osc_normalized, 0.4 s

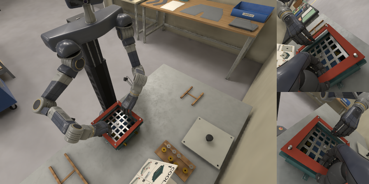R 403 -338 118, 0 0 -100, 0 100 0, 19, tips 15 29 124, 21 63 125, 4 64 125, -13 64 122, -27 60 109. L 404 -128 119, 0 0 -100, 1 100 0, 19, tips 15 -29 125, 21 -63 125, 4 -63 126, -13 -63 122, -28 -60 109. Base. Camera 836 -440 916, -47 45 -76, 74 67 -5

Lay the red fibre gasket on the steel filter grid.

[0.000, 0.000, -0.076, 0.000, 0.000, 0.000, 0.91, 0.000, 0.000, 0.000, 0.000, 0.000, 0.000, 0.000, 0.000, 0.000, 0.000, 0.000, 0.000, 0.000, 0.000, 0.000, 0.001, -0.002, -0.076, 0.000, 0.000, 0.000, 0.91, 0.000, 0.000, 0.000, 0.000, 0.000, 0.000, 0.000, 0.000, 0.000, 0.000, 0.000, 0.000, 0.000, 0.000, 0.000, 0.000, 0.000, 0.000]
